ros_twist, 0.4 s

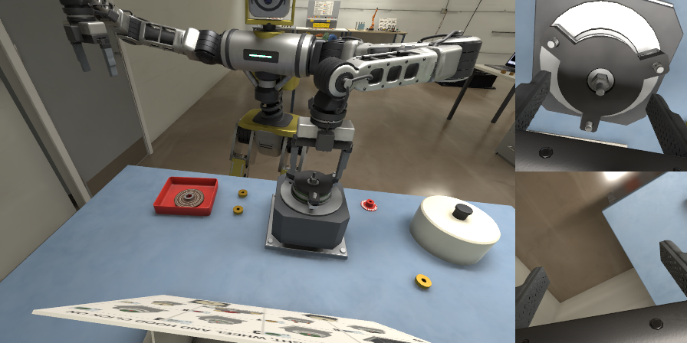R 351 -420 332, 0 0 -100, 7 100 0, 110. L 399 255 185, 0 0 -100, -23 97 0, 95. Base. Camera 875 290 498, -77 -29 -57, -37 93 2

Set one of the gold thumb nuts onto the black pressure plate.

right_twist: {linear: {x: 0.000, y: 0.000, z: 0.000}, angular: {x: 0.00, y: 0.00, z: 0.00}}
right_gripper: {position: 0.110}
left_twist: {linear: {x: 0.041, y: 0.176, z: 0.073}, angular: {x: 0.00, y: -0.01, z: 0.43}}
left_gripper: {position: 0.044}
cmd_vel: {linear: {x: 0.000, y: 0.000}, angular: {z: 0.000}}
